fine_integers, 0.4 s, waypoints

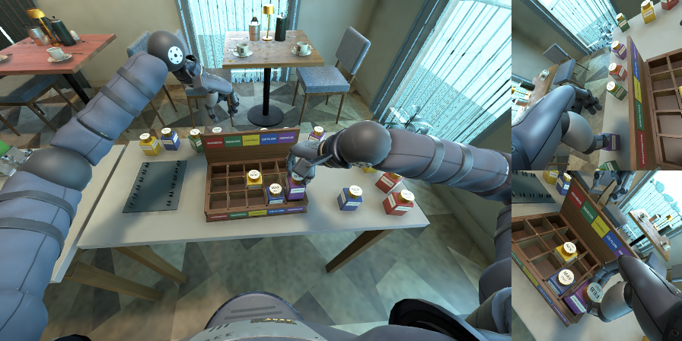R 429 -146 145, 0 0 -100, 93 36 0, 29, tips 15 25 124, 24 68 126, 7 69 126, -10 42 57, -22 42 51. L 638 50 204, 7 4 -100, -52 85 0, 42, tips 15 -18 124, 24 -75 125, 7 -75 126, -10 -40 66, -21 -39 59. Base. Head -5 51. Camera 126 -6 552, 63 -5 -78, -9 -100 0
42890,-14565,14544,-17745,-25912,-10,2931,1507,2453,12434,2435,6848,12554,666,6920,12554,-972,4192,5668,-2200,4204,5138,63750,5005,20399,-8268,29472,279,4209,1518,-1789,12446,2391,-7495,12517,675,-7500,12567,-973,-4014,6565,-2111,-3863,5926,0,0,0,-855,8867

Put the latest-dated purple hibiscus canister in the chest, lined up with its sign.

42910,-14556,14545,-17724,-25929,-44,1469,1573,3681,12147,2283,6366,12459,641,6218,12340,-1073,4280,5580,-2144,4131,5188,70225,8329,15202,-12136,27737,739,4197,1530,-1769,12447,2388,-7503,12515,668,-7469,12558,-982,-3989,6608,-2082,-3867,5936,4,0,0,-837,8847
